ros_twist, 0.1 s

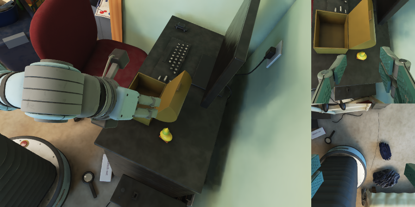R 454 -212 900, 0 0 -100, 0 -100 0, 120. L 533 328 1020, 29 54 -79, 95 -5 32, 52. Camera 599 130 1411, -8 48 -87, 91 39 13

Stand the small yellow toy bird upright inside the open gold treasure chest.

right_twist: {linear: {x: 0.000, y: 0.000, z: 0.000}, angular: {x: 0.00, y: 0.00, z: 0.00}}
right_gripper: {position: 0.120}
left_twist: {linear: {x: 0.088, y: -0.012, z: 0.037}, angular: {x: 0.44, y: 0.35, z: -0.38}}
left_gripper: {position: 0.052}
